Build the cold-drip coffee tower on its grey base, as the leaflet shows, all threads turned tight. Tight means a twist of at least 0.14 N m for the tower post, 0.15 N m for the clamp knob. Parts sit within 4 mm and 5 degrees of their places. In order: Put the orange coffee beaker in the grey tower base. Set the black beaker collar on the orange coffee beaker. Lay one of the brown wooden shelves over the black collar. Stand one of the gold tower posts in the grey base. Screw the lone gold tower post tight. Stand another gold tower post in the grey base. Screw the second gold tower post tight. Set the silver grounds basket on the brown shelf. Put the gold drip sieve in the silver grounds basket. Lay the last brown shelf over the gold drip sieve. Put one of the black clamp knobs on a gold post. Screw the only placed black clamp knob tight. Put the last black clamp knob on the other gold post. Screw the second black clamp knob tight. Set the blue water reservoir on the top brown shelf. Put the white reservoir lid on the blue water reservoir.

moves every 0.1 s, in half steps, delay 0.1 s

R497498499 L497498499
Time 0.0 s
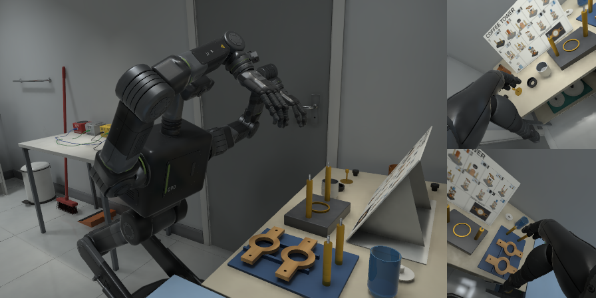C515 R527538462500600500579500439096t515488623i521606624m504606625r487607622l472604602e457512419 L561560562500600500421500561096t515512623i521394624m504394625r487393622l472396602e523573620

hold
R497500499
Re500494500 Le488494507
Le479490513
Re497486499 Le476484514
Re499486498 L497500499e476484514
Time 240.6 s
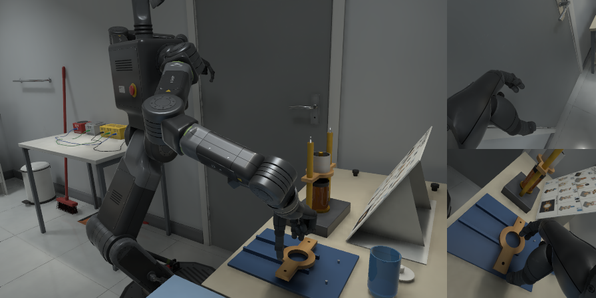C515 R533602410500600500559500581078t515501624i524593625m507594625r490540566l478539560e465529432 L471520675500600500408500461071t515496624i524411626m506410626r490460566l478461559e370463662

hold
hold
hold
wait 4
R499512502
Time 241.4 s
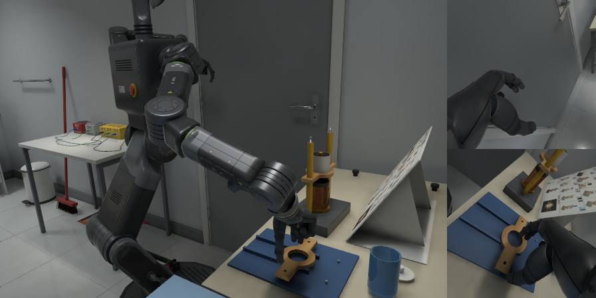C515 R533603410500600500558500581078t515501624i524593625m507594625r490540566l478539560e465530433 L471520675500600500408500461071t515496624i524411626m506410626r490460566l478461559e370463662

R498528504
R498546504
R500552504499500502500
R498548504
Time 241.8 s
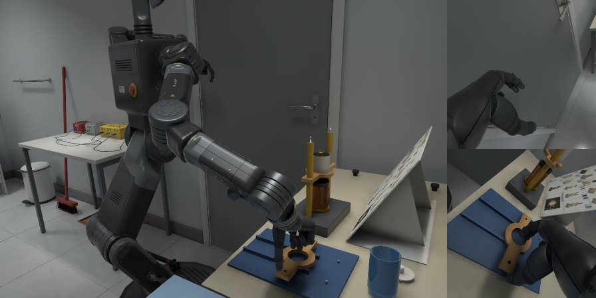C515 R533608410500600500559500581078t515501624i524593625m507594625r490540566l478539560e467532434 L471520675500600500408501461071t515496624i524411626m506410626r490460566l478461559e370463662

R501536503
R499520502
R501506503498500499500
hold
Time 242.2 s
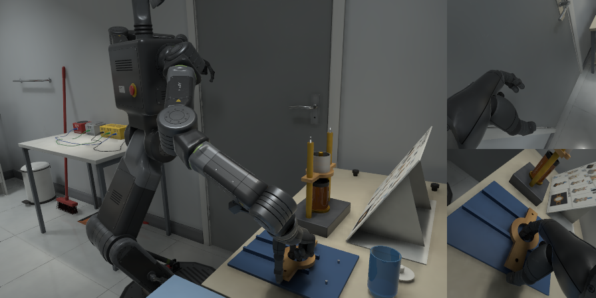C515 R533616410500600500559500581078t515501624i524593625m507594625r490540566l478539560e471536436 L471520675500600500408500461071t515496624i524411626m506410626r490460566l478461559e370463662

hold
hold
Rt500505500i500495500m499495500
hold
Rt500505500i500495500m500495500
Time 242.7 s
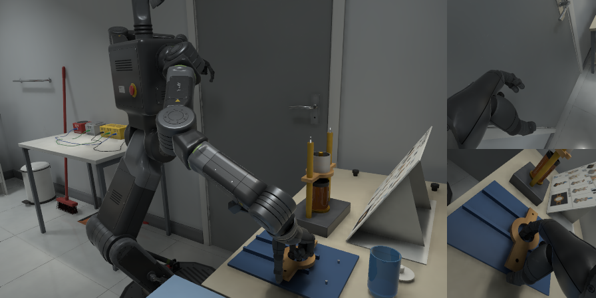C515 R533616411500600500559500581076t515502624i524592625m507592625r490540566l478539560e471536436 L471520675500600500408501461071t515496624i524411626m506410626r490460566l478461559e370463662

Rt500505500i500495500m500495500
Rt500505500i500495500m500495500
Rt501500500i500499500m500495500
Rt500504500i500499500m500499500
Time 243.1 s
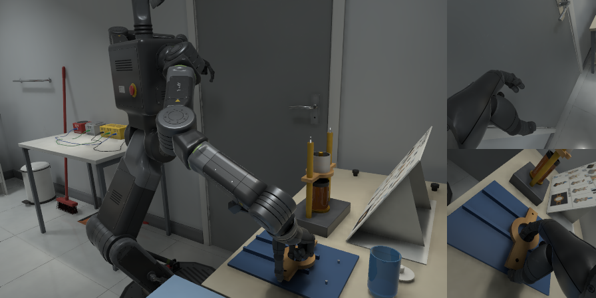C515 R533616410500600500559500581064t515507624i524586625m506586625r490540566l478539560e471536436 L471520675500600500408500461071t515496624i524411626m506410626r490460566l478461559e370463662

Rt501513500i500495500m500496499r500500498l500500498
Rt501522499i499491500m500492499r500500497l501500497
Rt501523498i499489500m500490499r500500497
Ri499488499m499488498r500500497l501501497
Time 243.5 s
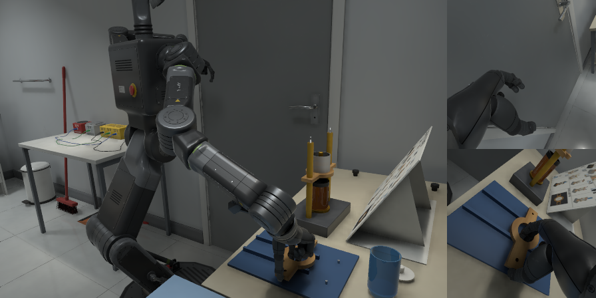C515 R533616410500600500559500581062t515509625i523585625m507585625r490540564l479539558e471536436 L471520675500600500408500461071t515496624i524411626m506410626r490460566l478461559e370463662

Rr500500497
Ri500488499r500500497l500500498
Rt501522497r500500497l500500498
hold
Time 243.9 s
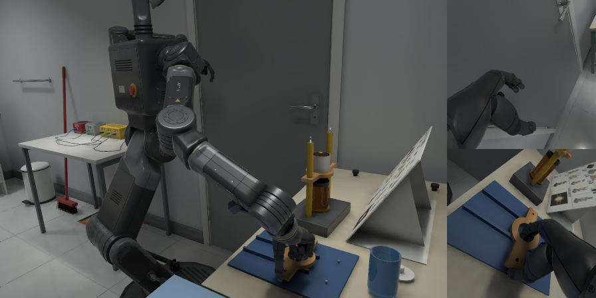C515 R533616410500600500559501581061t515509625i523585625m506585625r490540560l479540555e471536436 L471520675500600500408500461071t515496624i524411626m506410626r490460566l478461559e370463662

R499494502r500501498l500501498
R501480503
R501460503
R506432507t500522497r499501499l500501499
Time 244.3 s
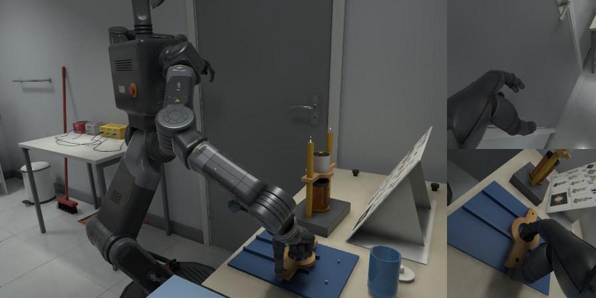C515 R532615410500600499559501581061t515509625i523584625m506585625r491541558l479541552e470536435 L471520675500600500408500461071t515496624i524411626m506410626r490460566l478461559e370463662

R509410510500502500500e466452478
R520394521
R531388530r500501499
R541386538
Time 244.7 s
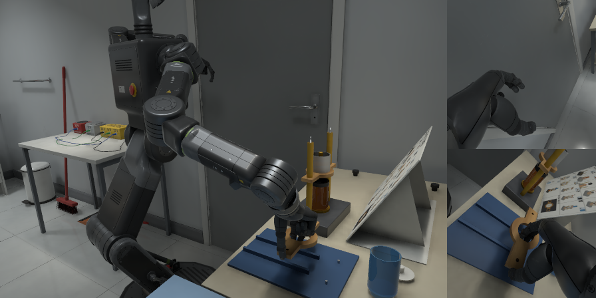C515 R534600412500600499559501581061t514509624i523584625m506585625r490541557l478542551e464528432 L471520675500600500408501461071t515496624i524411626m506410626r490460566l478461559e370463662

R546386540500502500500
R545390542
R547392543
R548394547502502501500
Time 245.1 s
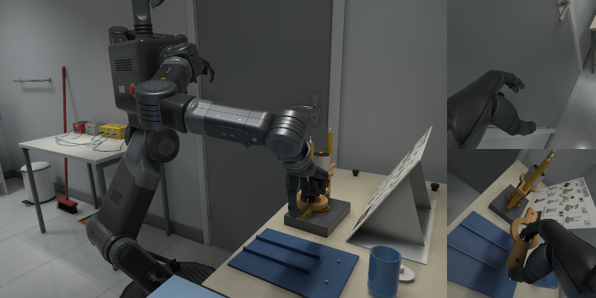C515 R542579419500600499560501580061t514509624i523584625m506585625r490542556l478542551e462518429 L471520675500600500408500461071t515496624i524411626m506410626r490460566l478461559e371463662

R549394550
R548396556500502500500
R548400563500502500500
R544406572
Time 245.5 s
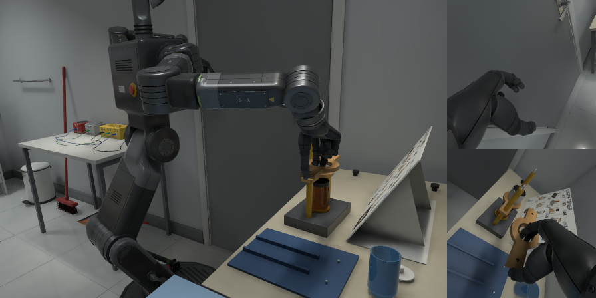C515 R551559428499600499561501579061t514509624i523584625m506585625r490542556l478542551e466510427 L471520675500600500408500461071t515496624i524411626m506410626r490460566l478461559e370463662

R539414579500502500500
R534426592500502500500
R527438604
R520458616
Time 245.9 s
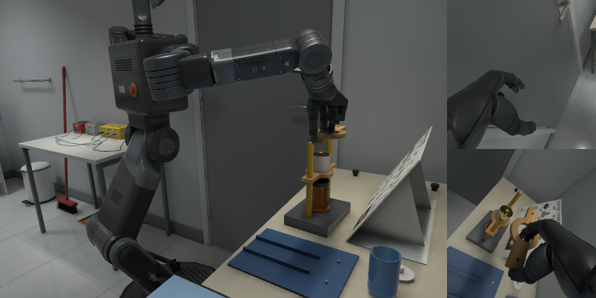C515 R558543442499600499562502578061t514509624i523584625m506585625r490542556l478542551e471503426 L471520675500600500408500461071t515496624i524411626m506410626r490460566l478461559e370463662

R514474618500502500500t502522497r500501499
R509498610
R507518589
R503534555
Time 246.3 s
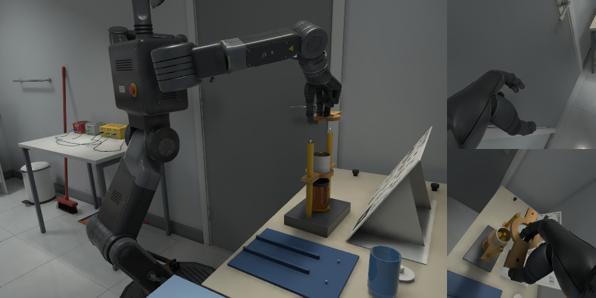C515 R561538464499600498563502578061t514509624i523584625m506585625r490543556l478542551e476499426 L471520675500600500408500461071t515496624i524411626m506410626r490460566l478461559e370463662

R503536525
R500524504
hold
hold
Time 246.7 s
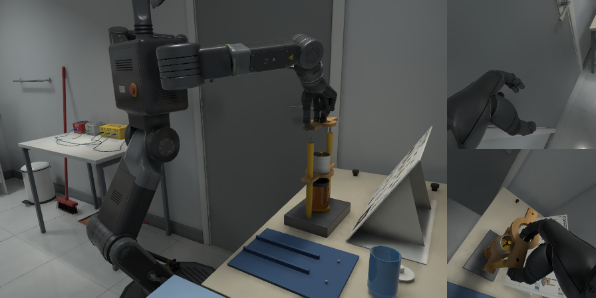C515 R562544471499600498563502578061t514509624i523584625m506585625r490543556l478542551e477499426 L471520675500600500408500461071t515496624i524411626m506410626r490460566l478461559e370463662

R501498503
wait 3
R503500503
hold
hold
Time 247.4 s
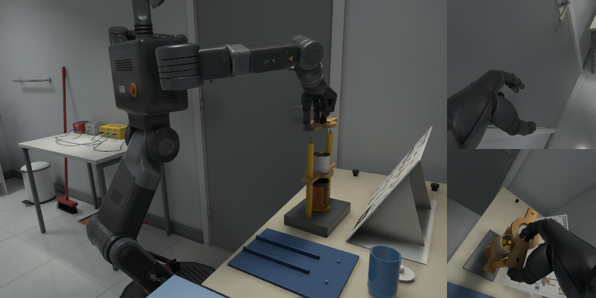C515 R562544470499600499563502578061t514509624i523584625m506585625r490543556l478542551e477499426 L471520675500600500408501461071t515496624i524411626m506410626r490460566l478461559e370463662

hold
R498508504
R497516503500502500500
R497516503
R499506502
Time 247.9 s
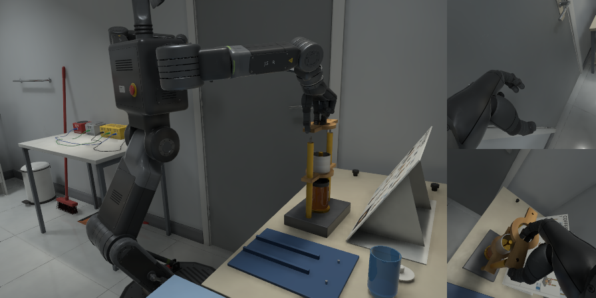C515 R562545471499600499563502578061t514509624i523584625m506585625r490543556l478542551e477500426 L471520675500600500408500461071t515496624i524411626m506410626r490460566l478461559e370463662

hold
hold
R502504501
R502512501
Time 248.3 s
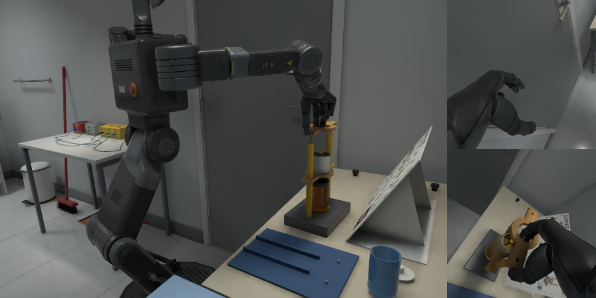C515 R561547471499600499563502577061t514509624i523584625m506585625r490543556l478542551e476500426 L471520675500600500408501461071t515496624i524411626m506410626r490460566l478461559e370463662

R502518501
R501518503
R501522503
R501524503
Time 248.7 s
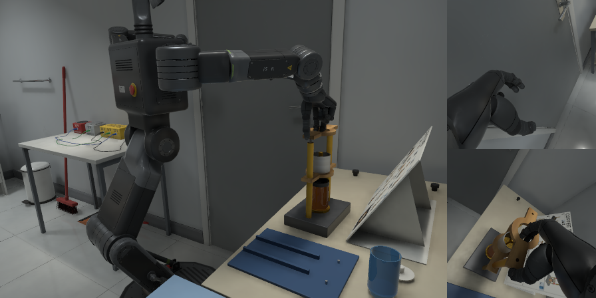C515 R561550470499600499563502577061t514509624i523584625m506585625r490543556l478542551e476500426 L471520675500600500408501461071t515496624i524411626m506410626r490460566l478461559e370463662

R501516503
hold
hold
hold
R501500503t501511500i500495500m500494500
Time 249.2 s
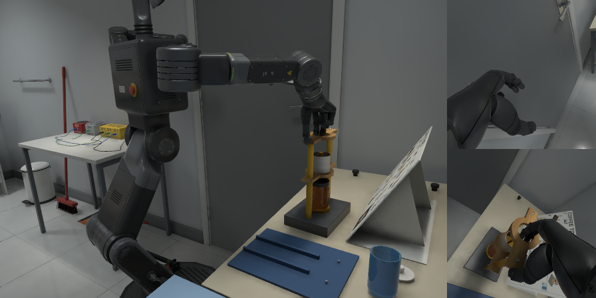C515 R561553470499600499563501577061t515509624i523584625m506585625r490543556l478542551e476500426 L471520675500600500408501461071t515496624i524411626m506410626r490460566l478461559e370463662

Rt499500500i500499500m500499500
Rt500499500i500501500m500501500
Rt500499500i500502500m500502500
Rt500499500i500503500m500502500
Rt500498500i500503500m500503500
Rt500495500i500505500m500505500r500499504l500498502
Rt500496500l501497503
Rr500498507l501498505
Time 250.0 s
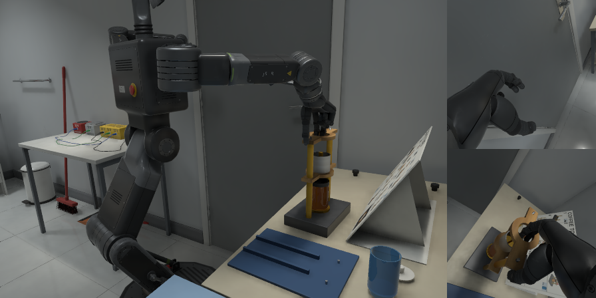C515 R561553470499600499563501577070t515504624i523589625m507589625r490542557l478541552e476500426 L471520675500600500408501461071t515496624i524411626m506410626r490460566l478461559e370463662

hold
R501490503r500501503l500500503
R501478503t501501500r500500502e500502500
R501468503r500500502l500500502e500500500
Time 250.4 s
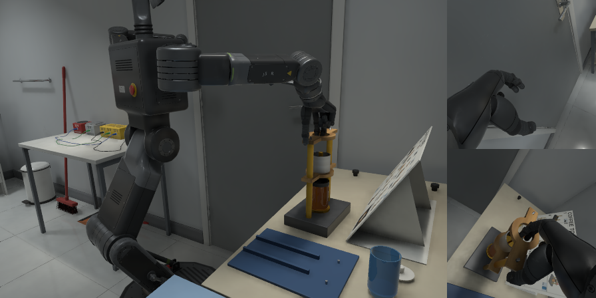C515 R561553470499600499563501577075t514502624i523592625m507591625r490541563l479539557e476500426 L471520675500600500408501461071t515496624i524411626m506410626r490460566l478461559e370463662

R501468503e500500500
R501474503r500499501l500500502
R501486503r500499501
hold
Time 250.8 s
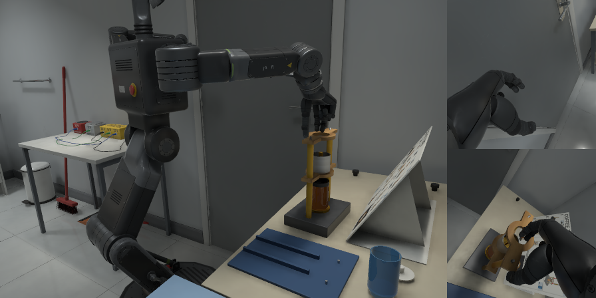C515 R561548470499600499564501577074t515502624i523592625m507592625r490541565l478539559e476500426 L471520675501600500408501461071t515496624i524411626m506410626r490460566l478461559e370463662

hold
hold
R501484503t500506500i501494500m500494500 L485506505
R501466503t500512500i501489500m500489500 L467514508
R500446504t500512500i500488500m500488500 L438524514500492500500
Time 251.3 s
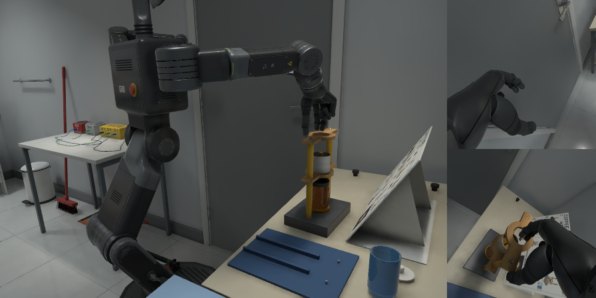C515 R561547470499600499563502577071t515504624i523590625m507590625r490540566l478539560e476500426 L470520675500600500408500461071t515496624i524411626m506410626r490460566l478461559e370463662

R498438504t499500500i500498500m500496500 L417532518500484500500
R498442504t500505500i500497500m500497500r500500499l501500499 L399538519500474500500
R499456502t500501500m500498500r499500500l501500500 L393542519500470500500
R501476503t500504500i500495500m500495500 L394544517499468502500e434706471
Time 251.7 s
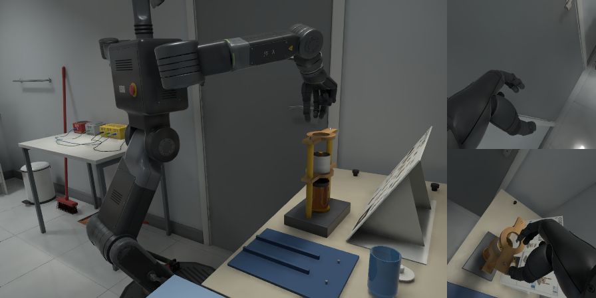C515 R561536470499600499563501577054t515512624i524581625m507580625r490540566l479539560e477498426 L456525678501600500412501453071t515496624i524411626m506410626r490460566l478461559e355478661

Rt500501500i500499500m500499500r500500501e502504501 L396546518499468502500e460714456
Rt500510499i499495500m500496499r500500499l500500499 L402542518499470502500e474678442
Rt500501500i500498500m500499500r501500500l500501500 L409540517498472504500
Rt500503500i500497500m500497500 L430528513500480504500
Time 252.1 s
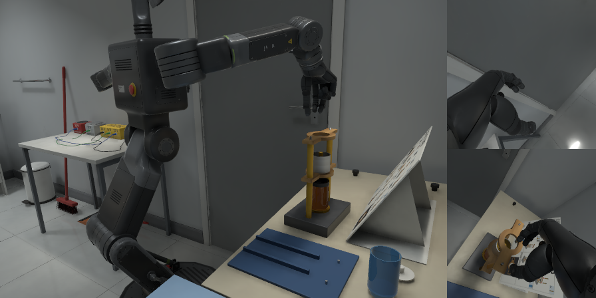C515 R561533470499600499563502577044t515518624i524577625m507576625r490540566l479539560e478498426 L436534680502600500423502436071t515496624i524411626m506410626r490460566l478461559e345517653

Rt500498500i500501500m500500501r500500501l500500501 L451520510500486504500
L473510508
Rt500499500i500501500m500501500
hold
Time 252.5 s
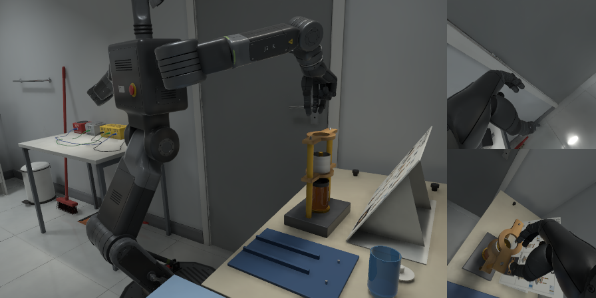C515 R561533470499600499563501577041t515519624i523575625m507575626r490540566l479539560e478498426 L425538682501600500430500428071t515496624i524411626m506410626r490460566l478461559e343529645

L501500503500500500500
hold
hold
R501498503 B504501500
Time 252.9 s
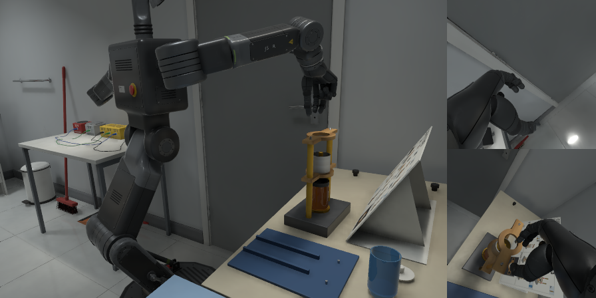C515 R561533470499600499563502577042t515518624i524576625m507575625r490540566l478539560e478498426 L425538682500600500430500428071t515496624i524411626m506410626r490460566l478461559e343529644

B515505500
L505500504 B531510501
B544514501
B551516502
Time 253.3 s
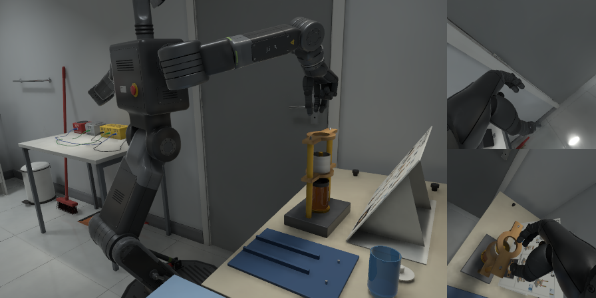C515 R564533474499600500563501577042t515518624i524576625m507575625r490540566l478539560e482498431 L427537685501600501430501428071t515496624i524411626m506410626r490460566l478461559e346529650

B551517501
B544515501
B531510500
B514504501
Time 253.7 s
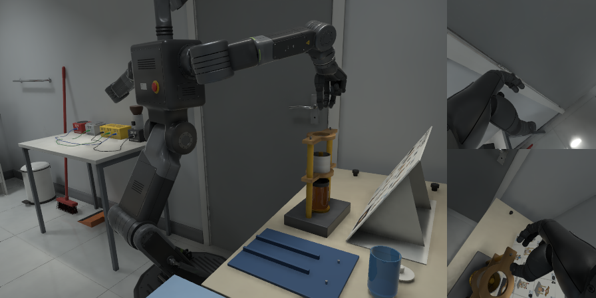C515 R577534496499600498563502578042t515518624i524576625m507575625r490540566l478539560e493498450 L440539707500600500431500428071t515496624i524411626m506410626r490460566l478461559e357529668

hold
hold
hold
R506500507500500500500
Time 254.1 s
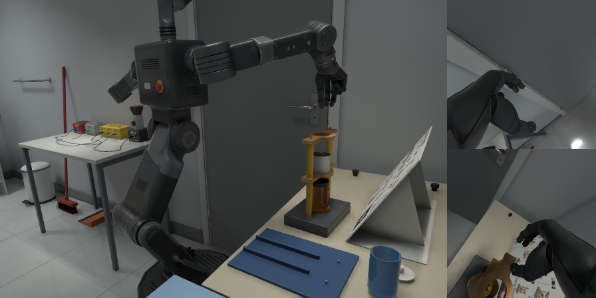C515 R578533497499600499563501578042t515518624i524576625m507575625r490540566l478539560e495498453 L440538708501600500431501428071t515496624i524411626m506410626r490460566l478461559e359530670

hold
hold
hold
hold
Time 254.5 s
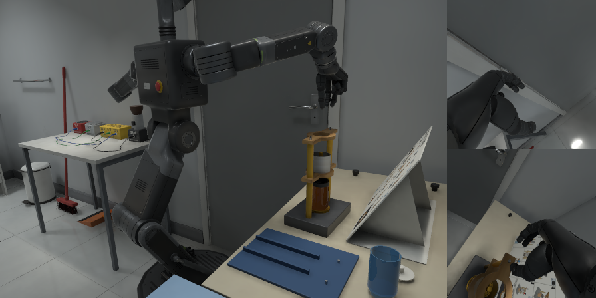C515 R579534498499600499563501578042t515518624i524576625m507575625r490540566l478539560e495498453 L441538709500600500431500428071t515496624i524411626m506410626r490460566l478461559e359529671

hold
hold
hold
R508508516500502500500
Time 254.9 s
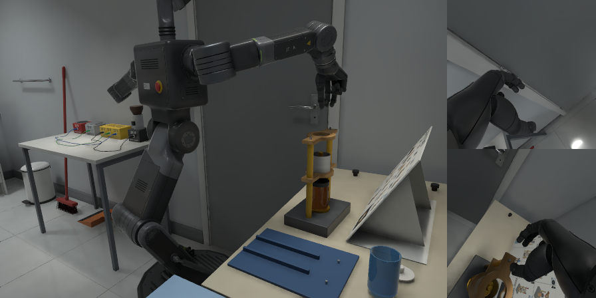C515 R578533497499600499563501578042t515518624i524576625m507575625r490540566l478539560e495498453 L440538708500600500431500428071t515496624i524411626m506410626r490460566l478461559e359529671

R516520528500506500500
R527534550500510500500
R535546567500514500500
R542556580500518500500
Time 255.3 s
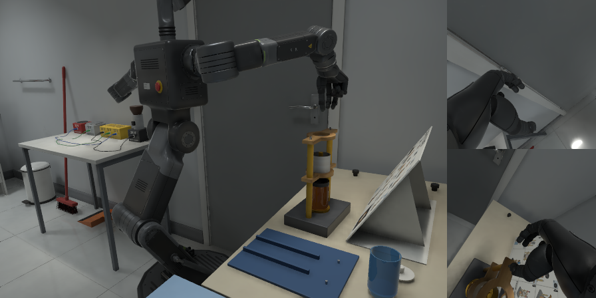C515 R581537502499600499566501575042t515518624i524576625m507575625r490540566l478539560e498498453 L440538708500600500431500428071t515496624i524411626m506410626r490460566l478461559e359529671

R548564587500520500500
R551566591501522498500e577494519
R552566593501522498500e588498528
R552566589501524498500e590504533
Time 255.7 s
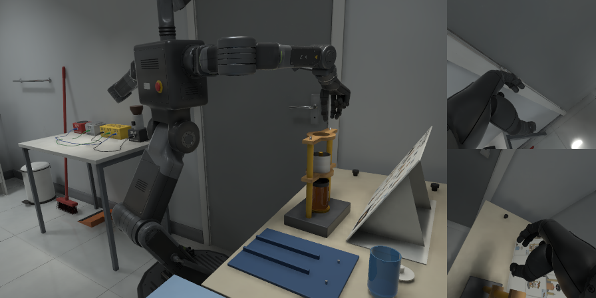C515 R589549518499600499575501567042t515518624i524576625m507575625r490540566l478539560e511495456 L441538708500600500431500428071t515496624i524411626m506410626r490460566l478461559e359529671

R555568588501524498500
R559570583501526498500
R561572582499526497500
R565574579499526497500
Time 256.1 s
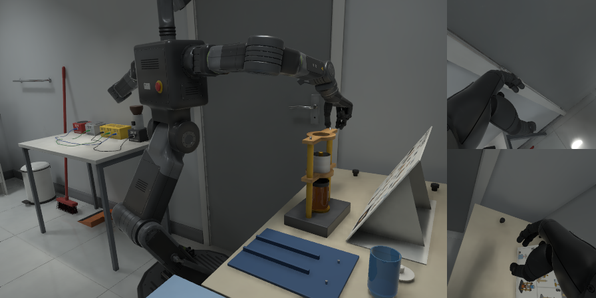C515 R599561534499600500584501554042t515518624i524576625m507575625r490540566l478539560e529496464 L441538708500600500431500428071t515496624i524411626m506410626r490460566l478461559e359529671

R566572575499526497500
R568574571501526498500
R570576570501526498500
R570576566501524498500
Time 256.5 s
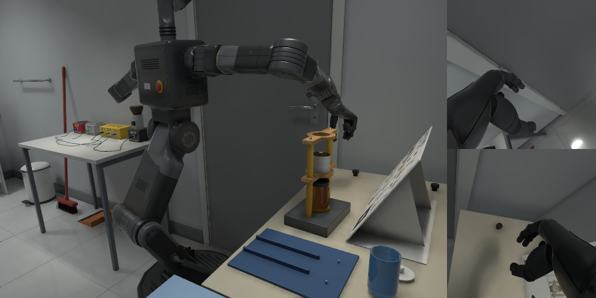C515 R611576549499600500592501540042t515518624i524576625m507575625r490540566l478539560e547499479 L441538708500600500431500428071t515496624i524411626m506410626r490460566l478461559e359530670

R573576565499524497500e569536606
R574576563499524497500e560538611
R574574563499522497500e548542613
R568572556501520498500e538548611
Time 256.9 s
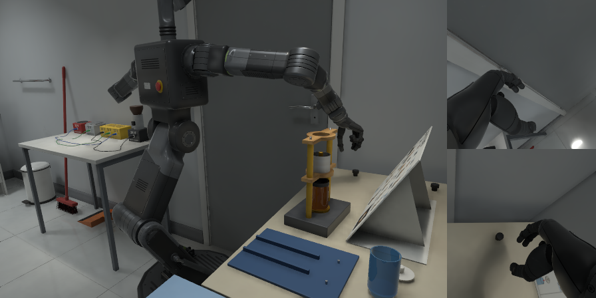C515 R624590561499600500597500526042t515518624i524576625m507575625r490540566l478539560e559505498 L441538709500600500431500428071t515496624i524411626m506410626r490460566l478461559e359529670

R560562549501518498500
R546546536499514497500
R532530526
R517514511
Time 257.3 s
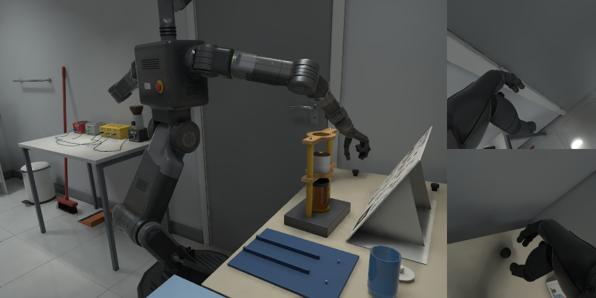C515 R635603571500600500599500515042t515518624i524576625m507575625r490540566l478539560e565514518 L441538709500600500431500428071t515496624i524411626m506410626r490460566l478461559e359530670

R507502503500502500500
R502498496500502500500
R501498498
hold
